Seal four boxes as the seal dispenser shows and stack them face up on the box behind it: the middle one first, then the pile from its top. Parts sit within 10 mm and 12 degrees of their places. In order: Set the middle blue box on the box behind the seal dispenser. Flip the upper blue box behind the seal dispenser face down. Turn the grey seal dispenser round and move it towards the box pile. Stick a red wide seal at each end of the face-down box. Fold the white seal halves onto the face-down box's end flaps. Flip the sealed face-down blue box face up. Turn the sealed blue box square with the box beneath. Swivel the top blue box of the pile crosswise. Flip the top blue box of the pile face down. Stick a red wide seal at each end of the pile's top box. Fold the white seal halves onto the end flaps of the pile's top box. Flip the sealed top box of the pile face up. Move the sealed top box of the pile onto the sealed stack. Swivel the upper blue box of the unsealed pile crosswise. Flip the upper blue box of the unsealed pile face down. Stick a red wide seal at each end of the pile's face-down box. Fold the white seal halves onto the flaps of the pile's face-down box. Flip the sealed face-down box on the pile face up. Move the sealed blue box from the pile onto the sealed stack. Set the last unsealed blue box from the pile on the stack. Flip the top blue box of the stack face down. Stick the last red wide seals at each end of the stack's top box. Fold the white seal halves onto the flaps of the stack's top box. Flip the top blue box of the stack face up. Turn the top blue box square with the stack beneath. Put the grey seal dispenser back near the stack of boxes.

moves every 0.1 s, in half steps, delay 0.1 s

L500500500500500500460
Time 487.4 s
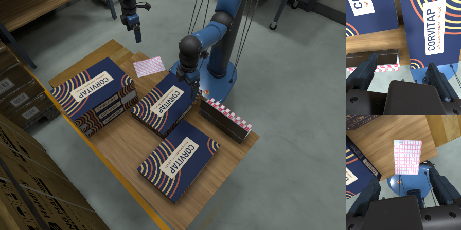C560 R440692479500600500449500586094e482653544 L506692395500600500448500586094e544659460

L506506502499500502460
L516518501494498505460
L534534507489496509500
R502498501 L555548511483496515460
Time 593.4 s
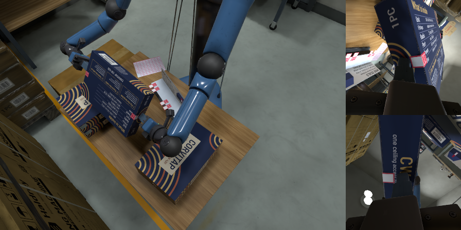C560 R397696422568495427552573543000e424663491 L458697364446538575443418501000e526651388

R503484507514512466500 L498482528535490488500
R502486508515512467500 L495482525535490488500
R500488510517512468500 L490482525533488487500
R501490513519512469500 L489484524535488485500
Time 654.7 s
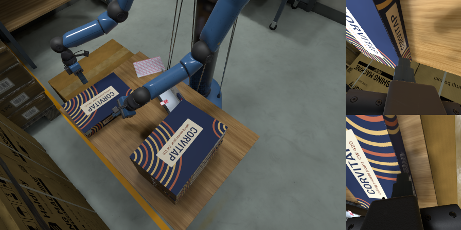C560 R367738440522595479435530570000e424662486 L416738388433574500542538417000e521668425

R495500504 L501502503503498499500
R500498500502500501500
hold
hold
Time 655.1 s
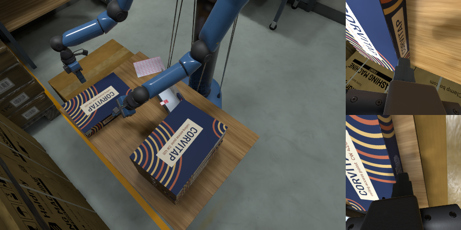C560 R366738440520596480434528569000e424662486 L417739388433574500543539418000e521668425

R504512498 L493510503
R506524495 L489522505
R508540491 L487538508
R510550490499500502500 L485548511
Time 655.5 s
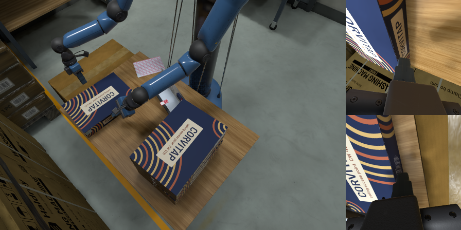C560 R367742439520596480434528570000e423662485 L415742389433574500542539418000e517665423

R514544487 L485544514
R514530483 L486530517
R513514485 L486516517
R512502489 L489504512
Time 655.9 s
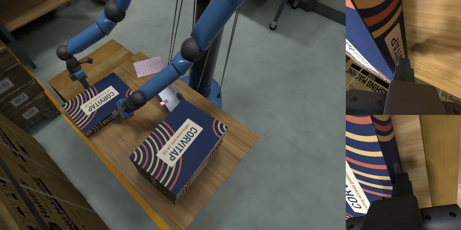C560 R370750436519596480434528570000e422660483 L411751392433574500543539418000e508660421

R513494492 L493496510
R513490492 L493490510500500500500
R510486492 L493484510
R507482493 L493478510
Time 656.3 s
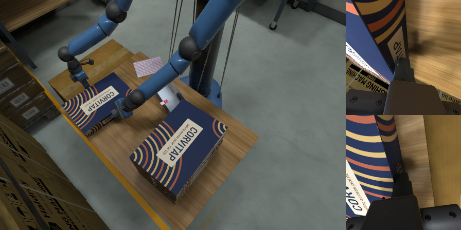C560 R370749436519596481434527570000e424662483 L411750392434575499544538418000e510661422

R509486494
hold
hold
hold
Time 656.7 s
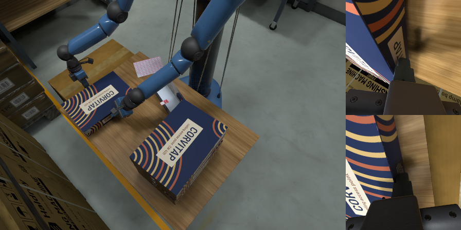C560 R371748436518596481434527570000e425662483 L411749393434575499544538418000e511662423

R519480484496502495500 L499474494501506503500
R533460474495504494500 L506454480502508504500
R548438462493508495500 L518432464502512504500
R559422453493512495500 L525418454502514504500
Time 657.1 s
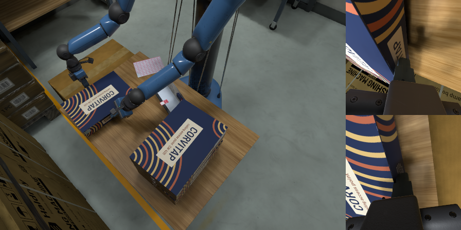C560 R374743433519596479436528571000e431665485 L413744389434575501541538417000e517665422

R566414451493512493500 L530410450502514504500
R568414450493512493500 L531408451502516504500
R567414452492512494500 L532408454502516504500
R569414453492510494500 L533408455503516502500
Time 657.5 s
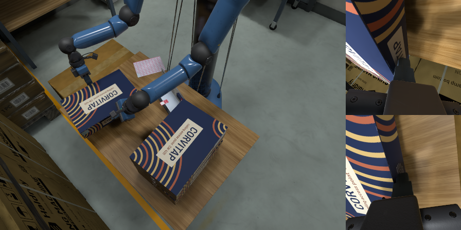C560 R386725424519595475444531577000e441670486 L421725376434574508532538413000e523667418

R572414455493510493500 L537410457503516502500
R573416453493512495500 L539410457502516504500
R576418453493512495500 L543412459501516503500
R579420455492510494500 L544414460502516501500
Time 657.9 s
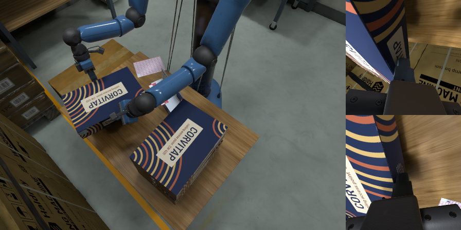C560 R400708415518594471452534581000e447671486 L430707364435574515523538411000e525665412

R582422455492510494500 L546418461502516501500
R583426453493512495500 L551424462502516501500
R588434454493512495500 L553430461502516501500
R591440453493512495500 L556436461500516500500
